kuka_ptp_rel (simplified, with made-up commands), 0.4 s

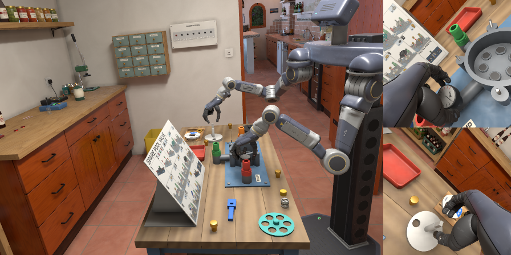R joints 82 58 -70 95 50 -73 11, 492 -447 116, 0 0 -100, 98 -18 0, 37, tips 15 21 124, 24 73 125, 7 73 125, -10 40 66, -22 39 59. L joints 8 29 -36 101 18 -87 2, 486 17 83, 0 1 -100, -84 55 0, 55, tips 15 -12 124, 24 -82 125, 6 -81 125, -10 -40 66, -21 -39 59. Torso joints 567. Base. Camera 924 1073 659, -18 -92 -34, -97 23 -10

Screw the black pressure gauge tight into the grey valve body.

R: PTP_REL {A1 -0.04, A2 0.01, A3 0.00, A4 -0.07, A5 0.00, A6 0.02, A7 -0.01}
L: PTP_REL {A1 0.32, A2 0.01, A3 0.25, A4 -0.20, A5 0.27, A6 0.09, A7 -0.55}
L: GRIP(55.3)
L: SET_middle({middle_x 0.3, middle_y 1.0, middle_z 0.0})
